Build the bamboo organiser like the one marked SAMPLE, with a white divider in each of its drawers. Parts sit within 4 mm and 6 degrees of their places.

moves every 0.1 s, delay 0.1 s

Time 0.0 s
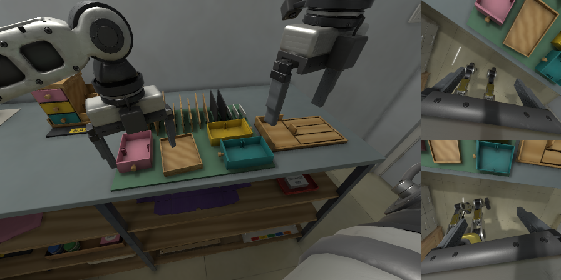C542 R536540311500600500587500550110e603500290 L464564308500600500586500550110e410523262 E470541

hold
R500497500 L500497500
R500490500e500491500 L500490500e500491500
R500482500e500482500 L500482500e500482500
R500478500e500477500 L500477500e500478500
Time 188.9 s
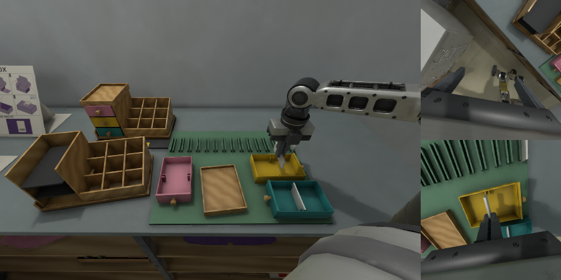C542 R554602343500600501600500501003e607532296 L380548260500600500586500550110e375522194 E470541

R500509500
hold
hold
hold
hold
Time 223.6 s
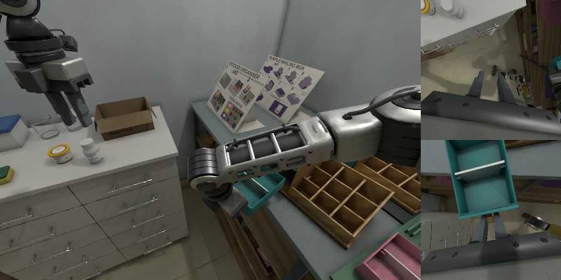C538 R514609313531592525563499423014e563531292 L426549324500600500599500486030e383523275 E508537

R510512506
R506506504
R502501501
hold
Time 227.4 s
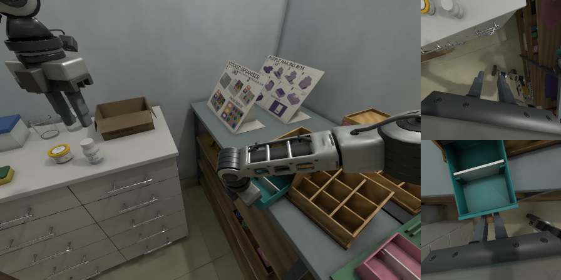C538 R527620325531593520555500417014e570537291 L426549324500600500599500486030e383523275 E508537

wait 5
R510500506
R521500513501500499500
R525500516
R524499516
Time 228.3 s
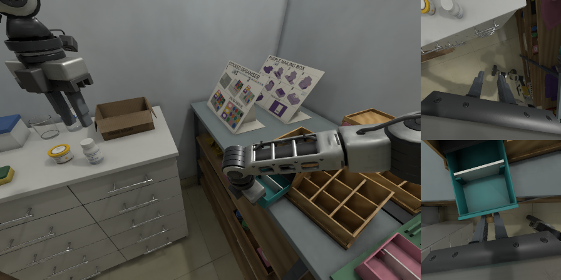C538 R531620328531593521555500417014e573536291 L426549324500600500599500486030e383523275 E508537

R524499516
R525499516
R524500516
R523500515e508496497
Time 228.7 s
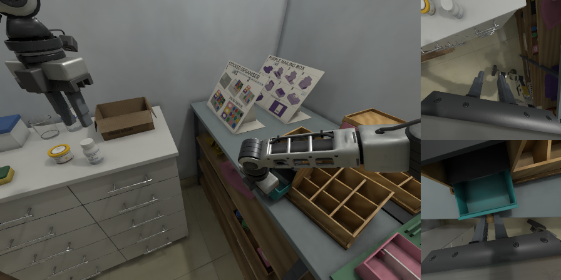C538 R542620335531593521555500417014e579536289 L426549324500600500599500486030e383523275 E508537

R517500511501500499500e505496498
R511499507
R508499505
R507499505
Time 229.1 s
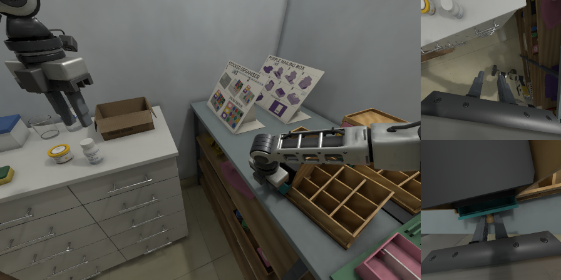C538 R550620340532592522555500417014e582536288 L426549324500600500599500486030e383523275 E508537

R504499503
hold
hold
hold
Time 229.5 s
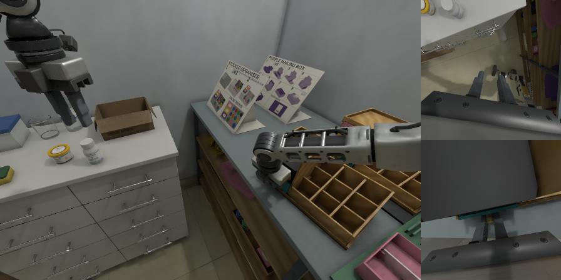C538 R552620341532592521555500417014e582536287 L426549324500600500599500486030e383523275 E508537

hold
R500500500500500500511
hold
hold
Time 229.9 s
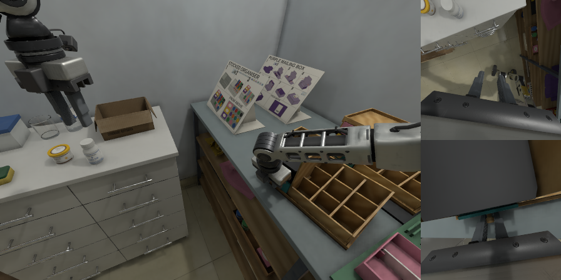C538 R552620341532592521555500417025e582536287 L426549324500600500599500486030e383523275 E508537

hold
R498495499
R495486497
R492477495
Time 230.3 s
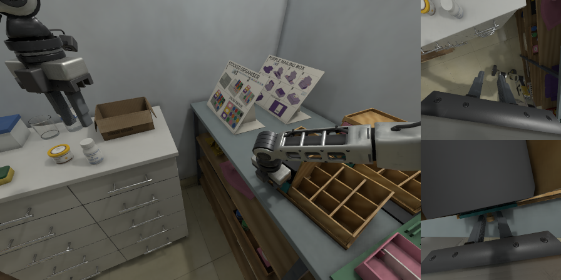C538 R551618341532592521555500417025e582535287 L426549324500600500599500486030e382523275 E508537

R491471494
R493464495
R496458497e503475497
R499454499e503473496
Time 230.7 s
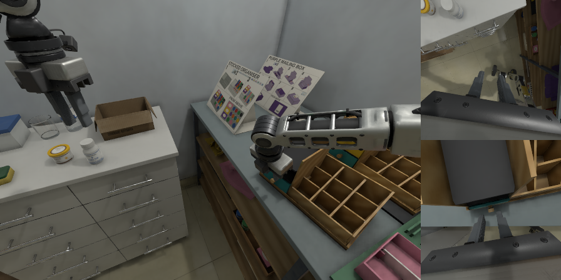C538 R548604339532592522555500417025e584529287 L426549324500600500599500486030e383523275 E508537

R500452500e503474495
R500453500e503476494
R500456500
R500464500
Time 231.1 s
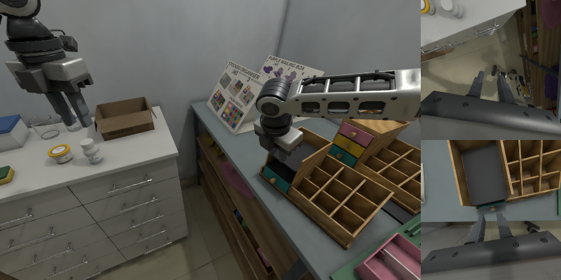C538 R548583339532592522555500417025e586517284 L426550324500600500599500486030e383523275 E508537

R500474500
R500485500
hold
hold
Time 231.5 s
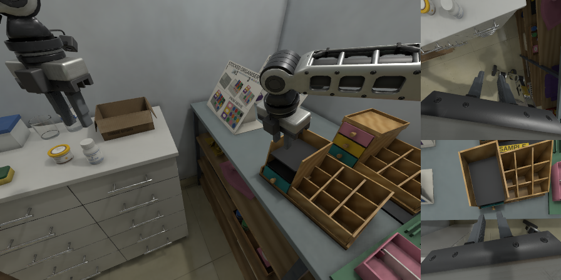C538 R548573339532592522555500417025e586512283 L426549324500600500599500486030e383523275 E508537

hold
hold
R500500500 B500500499
B502500491
B506500476
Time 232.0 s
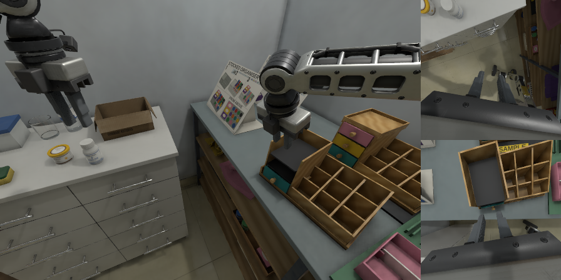C538 R548573339532592521555500417025e586512283 L426549324500600500599500486030e382523275 E508537

R502501501 L501500501 B510500460
R502501501 L502500502 B513499447
L502500501 B515499438
R501500499 B517499434
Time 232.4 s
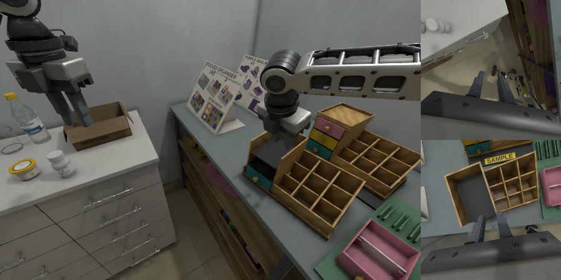C538 R548573339532592521555500417025e586512283 L427549325500600500599500486030e383523275 E508537

B517499434
B515499438
B513499447
B510500460
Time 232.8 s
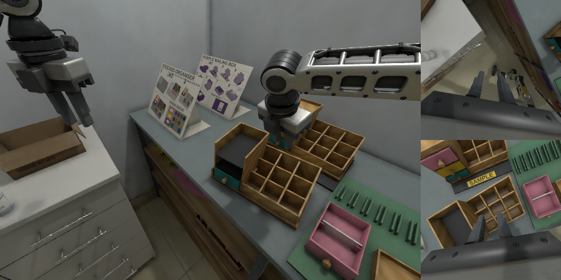C538 R548573338532592521555500417025e586512282 L427549325500600500599500486030e383523275 E508537

B506500476
R498499500 L498500499 B502500490
R498499500 B499500489
B499500474
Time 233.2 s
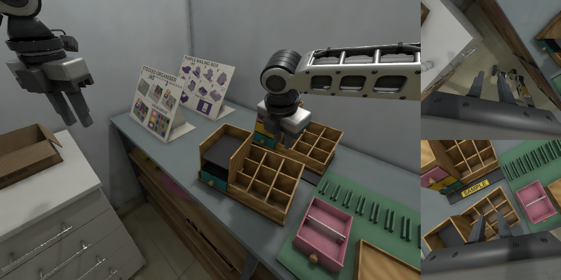C538 R548573339532592521555500417025e586512283 L426549324500600500599500486030e383523275 E508537

B500500457
R503501500 B500500444
L502500501 B500500436
B500500433
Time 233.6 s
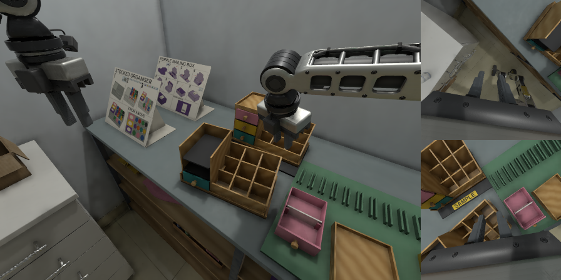C538 R548573338532592521555500417025e584512285 L427549324500600500599500486030e381523272 E508537

B500500436
B500500444
B500500456
B500500470
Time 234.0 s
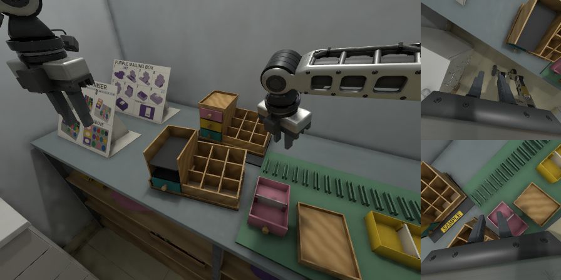C538 R548573338532592521555500417025e585512284 L427549325500600500599500486030e382523273 E508537

R499500500 L498500500 B500500487
R498500501 L498500499
hold
hold
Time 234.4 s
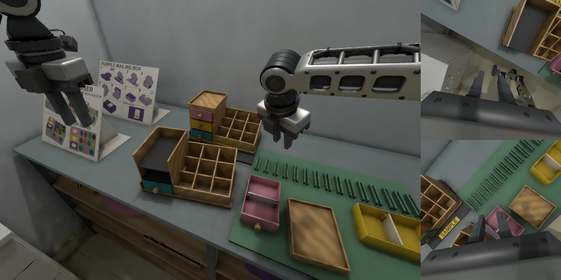C538 R548573339532592521555500417025e586512283 L426549324500600500599500486030e383523275 E508537

hold
E499500
E484502
E456505
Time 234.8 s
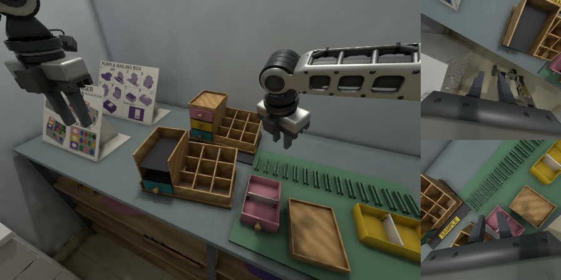C538 R546573339532592522557500418025e585512284 L425549323500600500599500487030e382523273 E507538

E426508
E410509
E415509
E440506
